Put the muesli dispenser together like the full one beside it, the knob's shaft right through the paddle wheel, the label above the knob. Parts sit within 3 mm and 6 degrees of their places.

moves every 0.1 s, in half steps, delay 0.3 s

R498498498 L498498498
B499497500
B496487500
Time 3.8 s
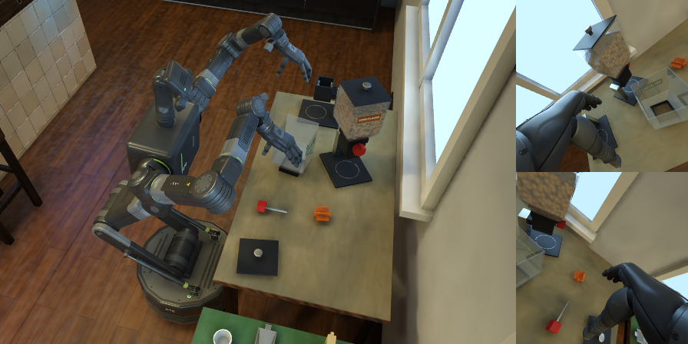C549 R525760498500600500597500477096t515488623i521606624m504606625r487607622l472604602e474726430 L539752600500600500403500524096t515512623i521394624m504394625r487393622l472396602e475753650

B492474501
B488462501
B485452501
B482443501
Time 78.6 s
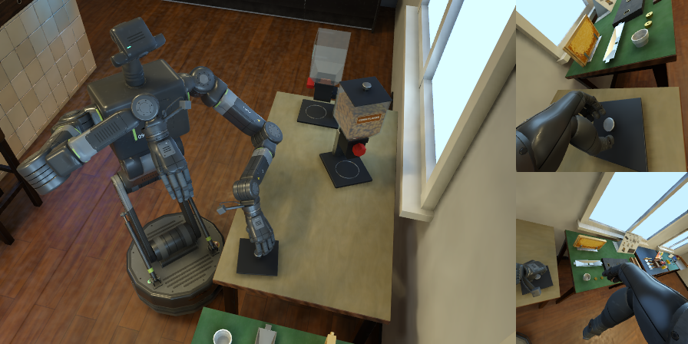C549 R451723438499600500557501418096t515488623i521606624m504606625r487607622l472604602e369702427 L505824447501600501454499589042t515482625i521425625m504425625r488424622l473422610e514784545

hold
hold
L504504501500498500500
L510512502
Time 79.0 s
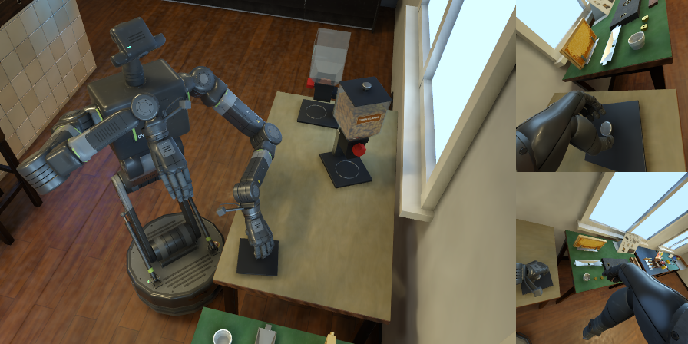C549 R451723438499600500557500418096t515488623i521606624m504606625r487607622l472604602e369702427 L505825446500600500456500590042t515482625i521425625m504425625r488424622l473422610e514784544

L508532502
L504546503t500495500i500502500m500503500r500503500l500501500
L498546502t500493500i500504500m500505500r500505500l500503500
L498532502
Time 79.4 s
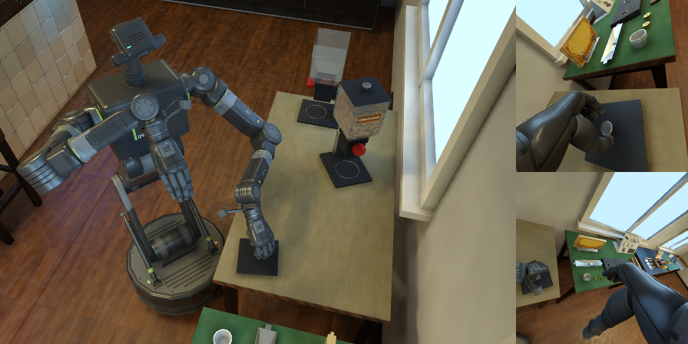C549 R450723438500600500557500418096t515488623i521606624m504606625r487607622l472604602e369702427 L506827446500600501455499589042t515482625i521425625m504425625r488424622l473422610e513784544

L498514500t500495500i500504500m500505500r500505500l500503500
Lt500496500i500504500m500505500r500505500l500503500
L498498502t500496500i500504500m500505500r500505500l500504500
Lt500496500i500504500m500505500r500505500
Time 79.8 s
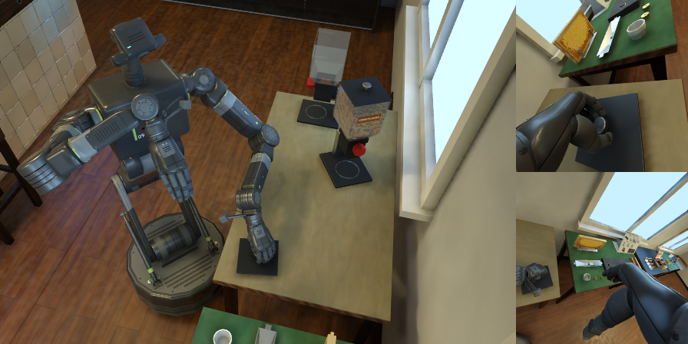C549 R451723438499600500557501418096t515488623i521606624m504606625r487607622l472604602e369702427 L506835446500600501455499589031t515475625i521429625m504429625r488429622l473425610e512787545

Lt500495500i500504500m500505500r500505500l500504500
Li500504500m500505500r500505500l500505500
Lt500500499i500504501m501500500r500505500
Li500504500r500505500l500506500
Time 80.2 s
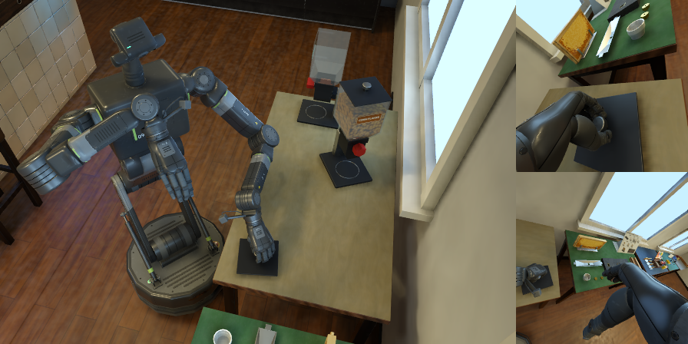C549 R450723438499600500557500418096t515488623i521606624m504606625r487607622l472604602e369702427 L506835446500600501455500589022t515471625i521434625m504435625r488435622l472429610e511788545

Lt500497499i501500500m500502499l500507500
Lt500488498i500503499m500505499l500507500
Lt501480495i500506498m500507498
Lt502477492i499511496m500507497
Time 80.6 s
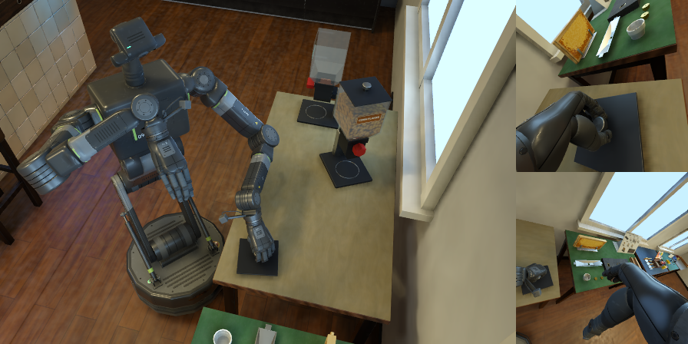C549 R451723438499600500557500418096t515488623i521606624m504606625r487607622l472604602e369702427 L506835446500600501455500589021t515472624i521437626m504435626r488441622l472435610e511788545

Lt502479493m500508497
Lm500509497
Lm501509497
Li500510497
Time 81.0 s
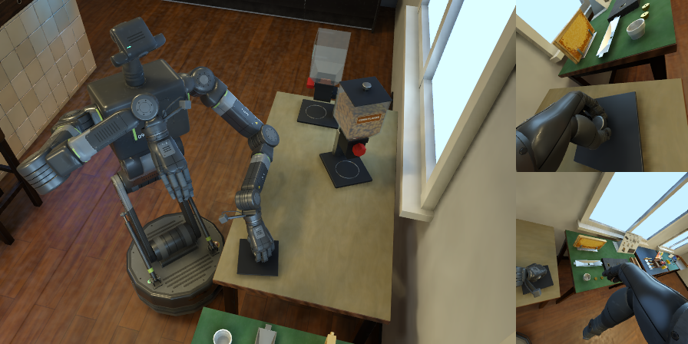C549 R451723438499600500557500418096t515488623i521606624m504606625r487607622l472604602e369702427 L506835446500600500455500589015t516467624i521438625m504436625r488442622l472440610e511788545

hold
hold
hold
L500498502
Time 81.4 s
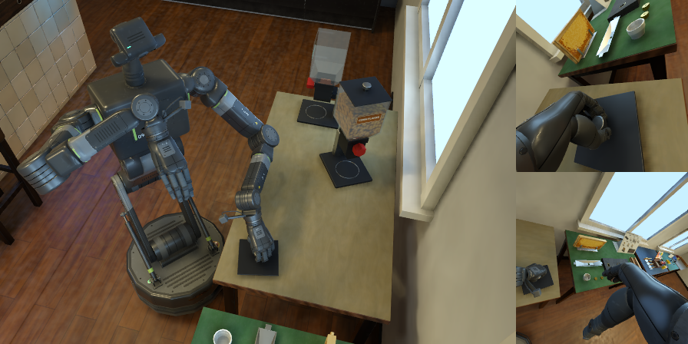C549 R451723438499600500557501418096t515488623i521606624m504606625r487607622l472604602e369702427 L506835446500600501455500589015t516467624i521438625m504437625r488442622l472441610e511788545

hold
Lt500480493
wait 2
L498482502498500500500
L499464506e514486503
L503444525498494500500e523480517
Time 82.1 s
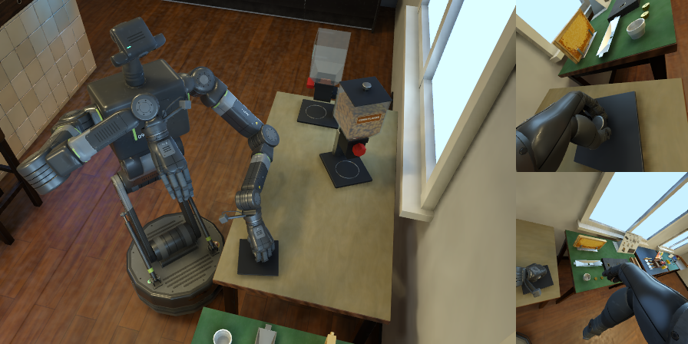C549 R451723438499600500557500418096t515488623i521606624m504606625r487607622l472604602e369702427 L506835446500600501455500589015t516467624i521438625m504436625r488442622l472441610e511788545

L510434549500490500500
L517428573500484500500
L522424588500482500500
L525428595500482500500
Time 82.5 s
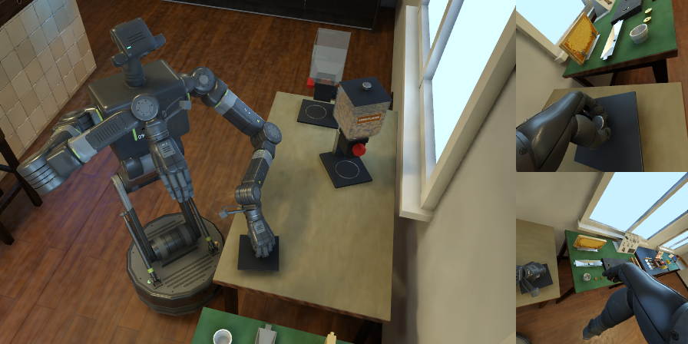C549 R451723438499600500557501418096t515488623i521606624m504606625r487607622l472604602e369703427 L507828449500600500453500588015t516467624i521438625m504436625r488442622l472441610e514786547

L528430598500482500500
L531434596502480500500
L532436599502480500500
L532438599502482500500
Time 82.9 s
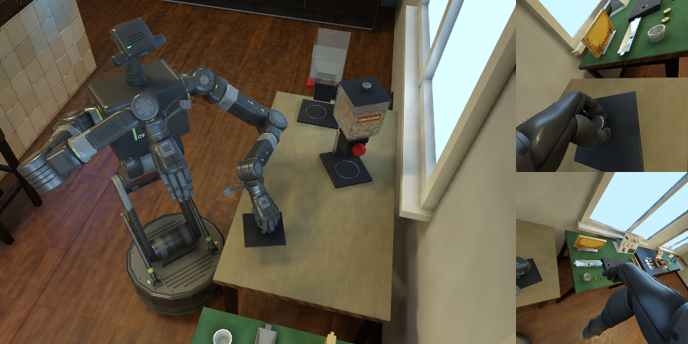C549 R451723438500600500557500418096t515488623i521606624m504606625r487607622l472604602e369703427 L511814465500600499443501582015t516467624i521438625m504436625r488442622l472441610e520781559

L534436601502482500500e519430592
L532436599500482500500e513420593
L532436599500480500500e506410595
L530436598502480500500
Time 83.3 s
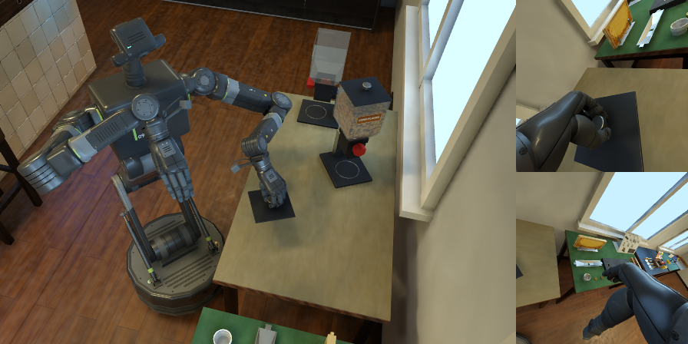C549 R451723438499600500557501418096t515488623i521606624m504606625r487607622l472604602e369703427 L518802485500600499433501574015t516467624i521438625m504436625r488442622l472441610e524772575

L530434598502482500500
L532434599500482500500
L532436599500482500500
L531436596500480500500e426326591
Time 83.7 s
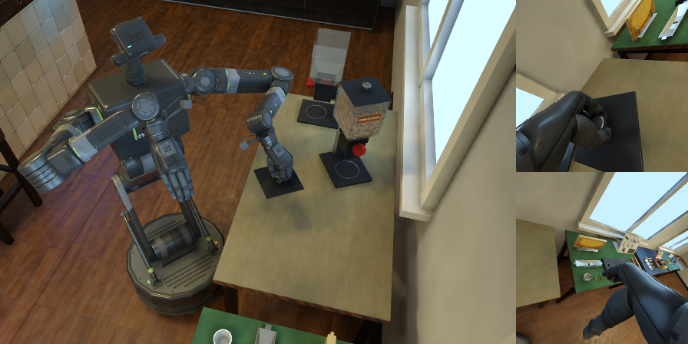C549 R451723438499600500557501418096t515488623i521606624m504606625r487607622l472604602e369703427 L524790504500600499424500565015t516467624i521438625m504436625r488442622l472441610e526755594

L533434597500480500500e405344580
L531436596500482500500
L532436599502482500500
L533436597502482500500
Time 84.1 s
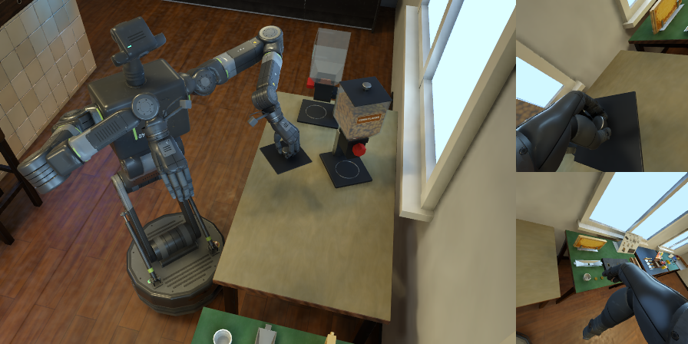C549 R451723439499600500557500418096t515488623i521606624m504606625r487607622l472604602e369703427 L531778523500600499416501555015t516467624i521438625m504436625r488442622l472441610e516723614

L535436597500480500500
L535436597500480498500
L533436597502482498500e413488537
L533436595502482500500e436524540
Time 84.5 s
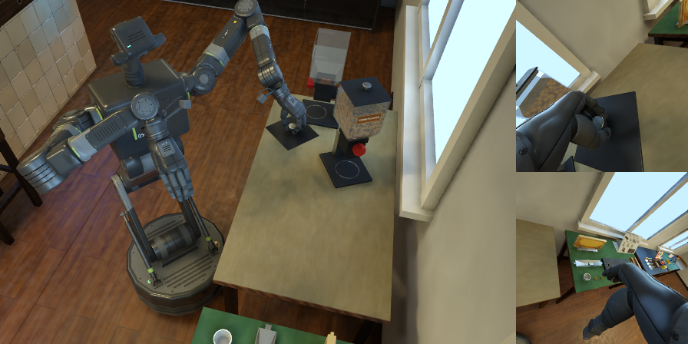C549 R450723439499600500557500418096t515488623i521606624m504606625r487607622l472604602e369703427 L537766542500600499410500544015t516467624i521438625m504436625r488442622l472441610e495702626

L533436595500482500500e456552542
L533438595500482500500e470560537
L533438595502482500500e478552528
L531438594502480500500e490548520
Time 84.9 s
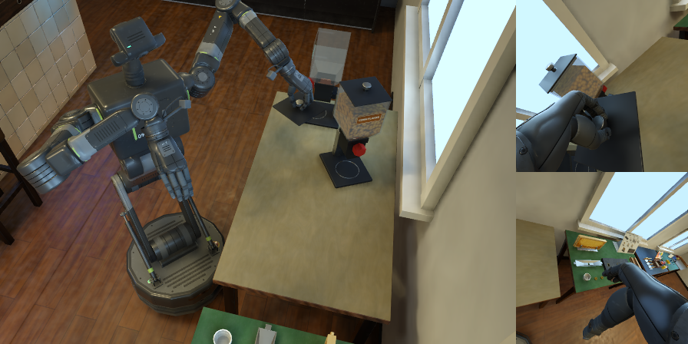C549 R450723439500600500557500418096t515488623i521606624m504606625r487607622l472604602e369703427 L544754562500600499405500532015t516467624i521438625m504436625r488442622l472441610e478700634

L532436592502480500500e493530513
L534436593502482500500e500524508
L533436595502482500500e505518503
L534436593502482498500e508508500
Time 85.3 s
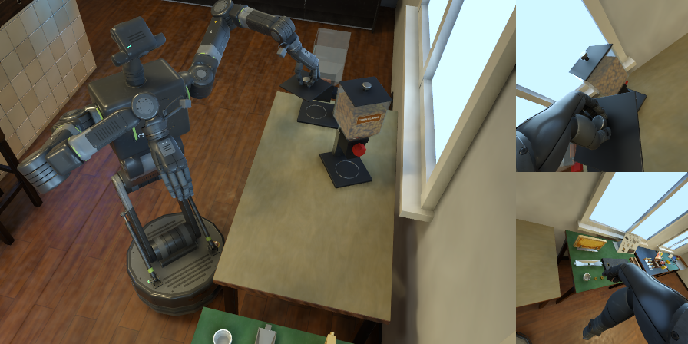C549 R450723439500600500557500418096t515488623i521606624m504606625r487607622l472604602e369703427 L551742581500600499402500520015t516467624i521438625m504436625r488442622l472441610e473711641

L533436595502480498500
L533436595502480498500
L532436592500480500500t499481493i499509497
L534436593500482500500
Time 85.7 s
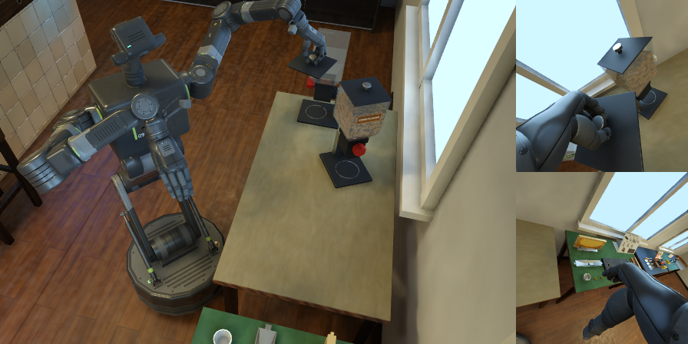C549 R450723439500600500557500418096t515488623i521606624m504606625r487607622l472604602e369703427 L557730601500600499400500507015t516467624i521438625m504436625r488442622l472441610e473714642

L534438593502482500500
L540450592502480498500
L546466591502480498500
L558500584502480498500
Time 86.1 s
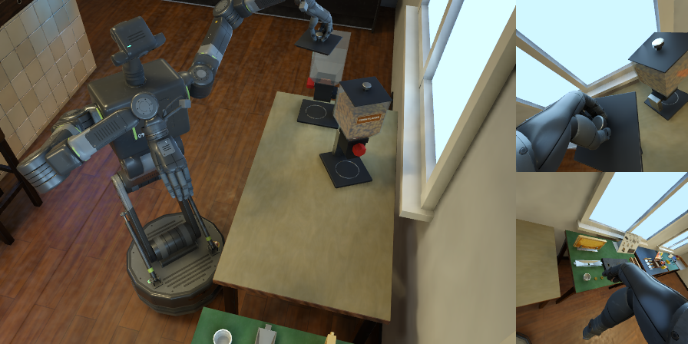C549 R450723439500600500557500418096t515488623i521606624m504606625r487607622l472604602e369703427 L564718620500600499400500495015t515467624i521438625m504436625r488442622l472441610e475710640

L565530571502480500500
L566552557502482500500
L558556543500484498500
L538548524500490498500
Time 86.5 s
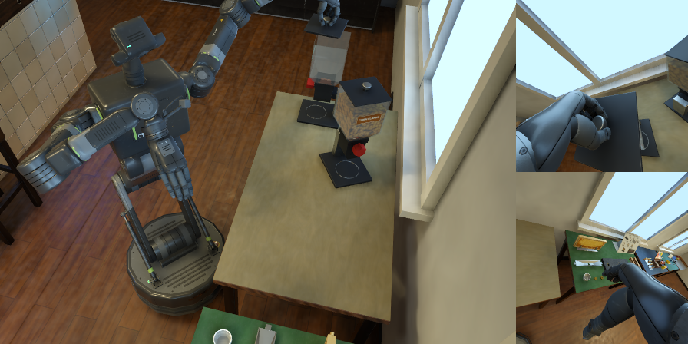C549 R450723439500600500557500418096t515488623i521606624m504606625r487607622l472604602e369703427 L574715638500600499402500481015t515467624i521438625m504436625r488442622l472441610e481705636

L518536510
L504516499502498498500
L499504496
hold
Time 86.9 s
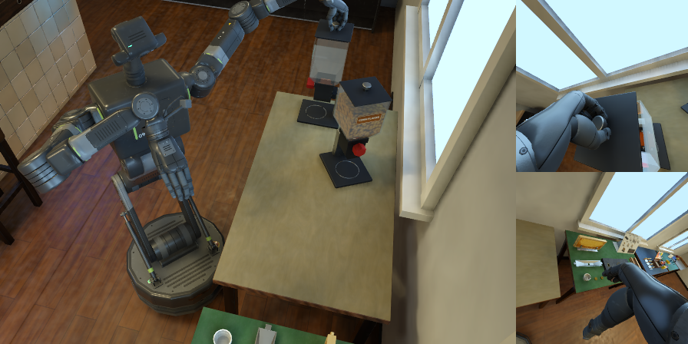C549 R451723439499600500557500418096t515488623i521606624m504606625r487607622l472604602e369703427 L584725646500600499404499473015t515467624i521438625m504436625r488442622l472441610e489709633

hold
hold
hold
hold
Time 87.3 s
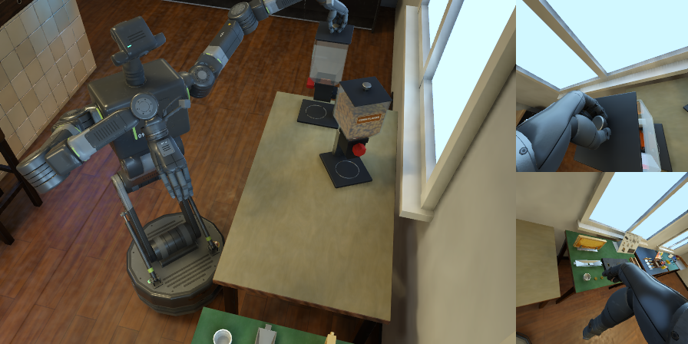C549 R450723439500600500557500418096t515488623i521606624m504606625r487607622l472604602e369703427 L584727646500600500404500472015t515467624i521438625m504436625r488442622l472441610e489711634

L499496494e500494498
Le500494498
L499496494
hold
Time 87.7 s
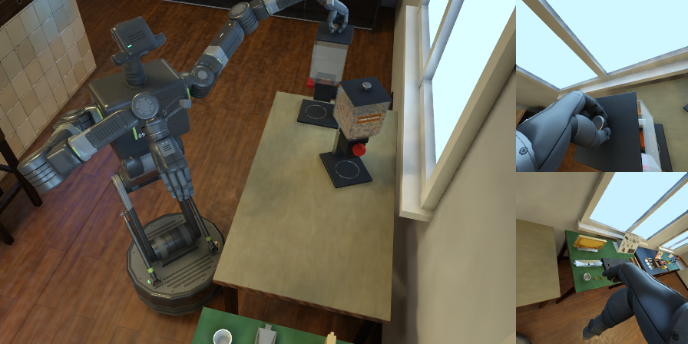C549 R450723439499600500557500418096t515488623i521606624m504606625r487607622l472604602e369703427 L584727646500600500404500472015t515467624i521438625m504436625r488442622l472441610e489711634

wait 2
L497498495
L493502494
L491504492
L491506492
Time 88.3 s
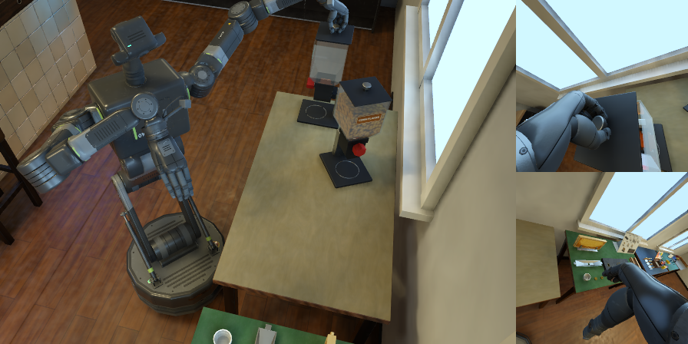C549 R450723439500600500557500418096t515488623i521606624m504606625r487607622l472604602e369703427 L584727646500600500404500472015t515467624i521438625m504436625r488442622l472441610e489710634

L491506492t501481493m501510496
L493506494
L495508495
L499510496
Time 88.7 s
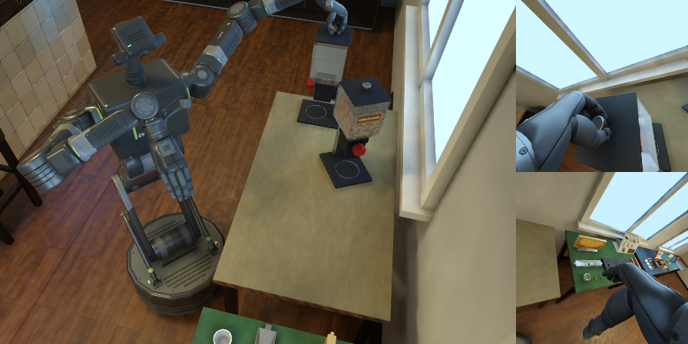C549 R450723439500600500557500418096t515488623i521606624m504606625r487607622l472604602e369703427 L583728645500600500404500472015t515467624i521438625m504436625r488442622l472441610e488711635

L499510496
L499508496
L498508498
L499508496
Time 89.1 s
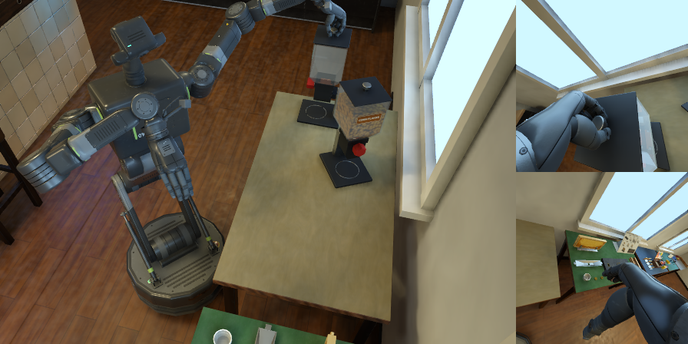C549 R450723439500600500557500418096t515488623i521606624m504606625r487607622l472604602e369703427 L582731645500600500404500472015t515467624i521438625m504436625r488442622l472441610e486712636

L499506496
hold
hold
hold
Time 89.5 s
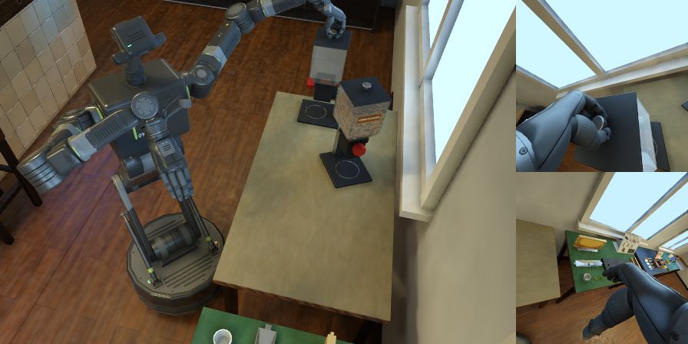C549 R450723439500600500557500418096t515488623i521606624m504606625r487607622l472604602e369703427 L582733645500600500404500472015t515467624i521438625m504436625r488442622l472441610e486713637

L500498498
hold
hold
L499498496
hold
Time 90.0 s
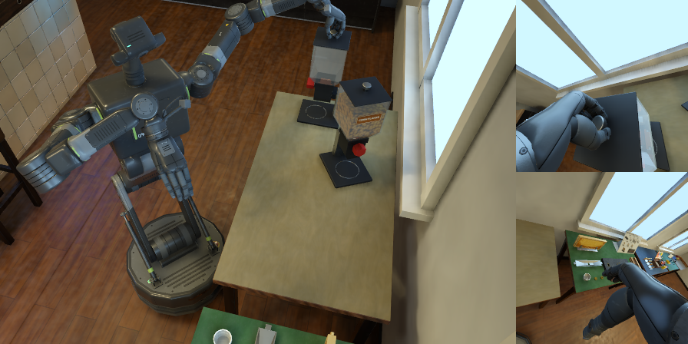C549 R450723439500600500557500418096t515488623i521606624m504606625r487607622l472604602e369703427 L582733645500600500404500472015t515467624i521438625m504436625r488442622l472441610e486713637

hold
Lt501484495i500507498m500508497
Lt500494498i500503499m500503499
Lt500501500i500499500m500499500
Lr500498500l500498500
Lt500502500i500498500m500498500r500497500l500497500
Lt500502500i500498500m500498500r500496500l500496500
Lt500507500i500495500m500495500r500494500l500494500
Lt500509500i500493500m500493500r500490500l500489500
Lt500510500i500492500m500493500l500491500
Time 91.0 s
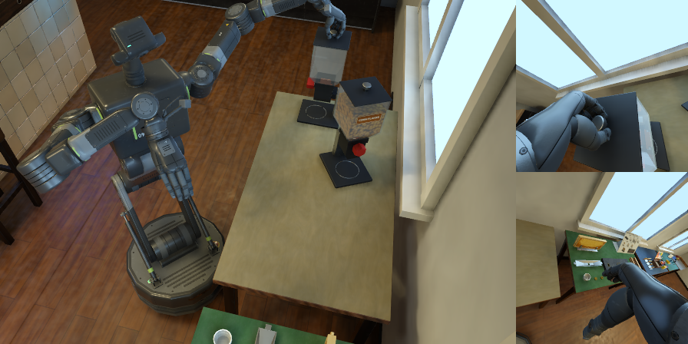C549 R450723439500600500557500418096t515488623i521606624m504606625r487607622l472604602e369703427 L582733645500600500404500472018t515469624i521436625m504435625r488441622l472439610e486713637

Lt500507500m500495500r500494500
Lt500507501i500495501m500495501r500495500l500496499
L501496496t500508501i500492501m500490500r500492500l500492499
L505494497i500491500m500490500
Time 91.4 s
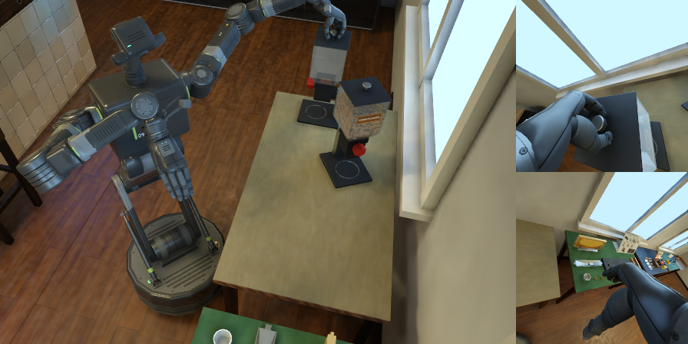C549 R450723439500600500557500418096t515488623i521606624m504606625r487607622l472604602e369703427 L582733645500600500404500472034t515478624i521429625m504428625r488430622l472428610e486713637

L505484497t500502500m500495500l500495500
L502470498t500501500i500498500m500501500r500497500l500497500
L497448493t500506500i500496500m500497500r500492500l501494501
L493432486t500511500i500492500m500492500r500488500l500489500
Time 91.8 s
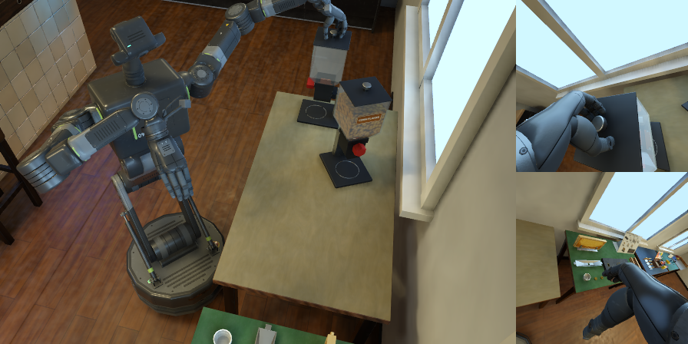C549 R450723439500600500557500418096t515488623i521606624m504606625r487607622l472604602e369703427 L583733645500600500404500472050t515485625i521421626m504419625r488423622l472421609e486713636

L484424470t500509500
L475426456
L466446440
L458470426t500501500
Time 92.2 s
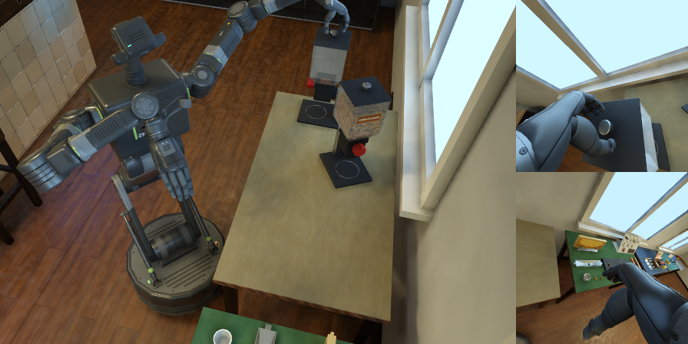C549 R450723439500600500557500418096t515488623i521606624m504606625r487607622l472604602e369703427 L583724644500600500404500472060t515490625i521415625m504415625r488415622l473413610e488709634

L453494414e464492515
L448504409500500502500e462494515
L446506407e467494511
L446500405e476492505
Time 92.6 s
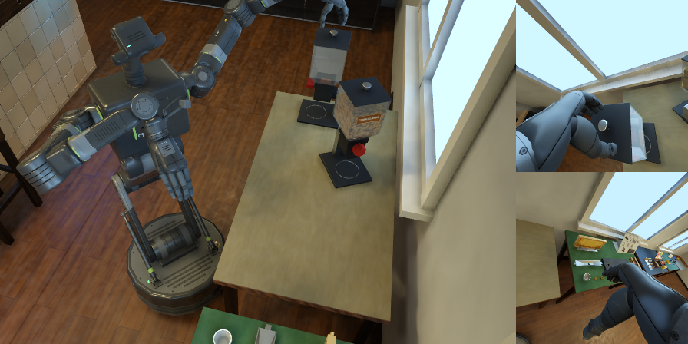C549 R450723439500600500557500418096t515488623i521606624m504606625r487607622l472604602e369703427 L577714634501600500404501472070t515495625i521411625m504411625r487410622l472409608e485704633

L453494412e484488501
L458490426
L469488444
L479490463
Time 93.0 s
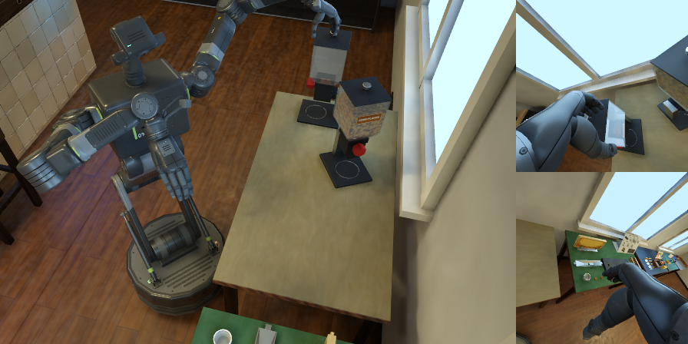C549 R450723439499600500557500418096t515488623i521606624m504606625r487607622l472604602e369702427 L567715616500600500404500472070t515496625i521411625m504411625r487410622l472409608e478702636

L490494481
hold
hold
hold
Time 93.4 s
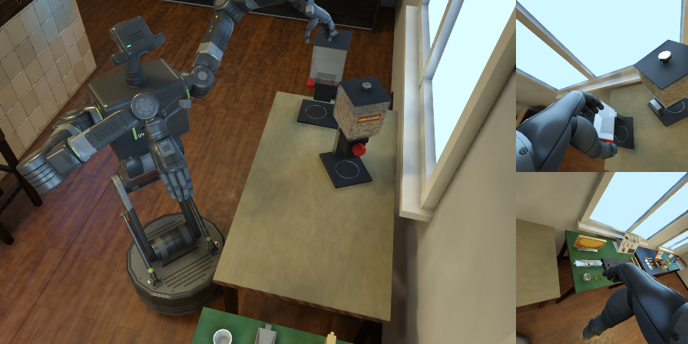C549 R450723439500600500557500418096t515488623i521606624m504606625r487607622l472604602e369702427 L560713605500600500404500472070t515496625i521411625m504411625r487410622l472409608e476700635

L499496496
hold
hold
hold
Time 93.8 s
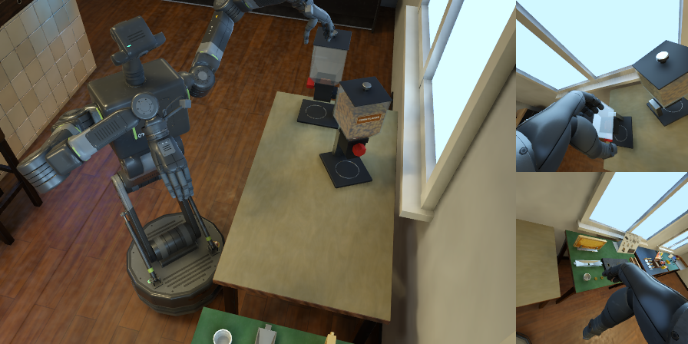C549 R450723439499600500557500418096t515488623i521606624m504606625r487607622l472604602e369702427 L560713604500600500404500472070t515496625i521411625m504411625r487410622l472409608e476699635

hold
hold
hold
hold
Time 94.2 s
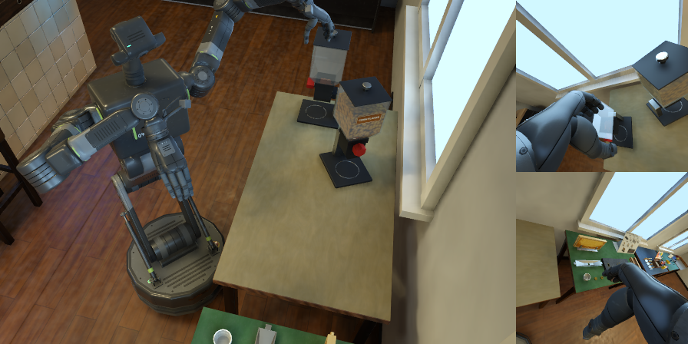C549 R450723439500600500557500418096t515488623i521606624m504606625r487607622l472604602e369702427 L560713604500600500404500472070t515496625i521411625m504411625r487410622l472409608e476699635

hold
hold
hold
hold
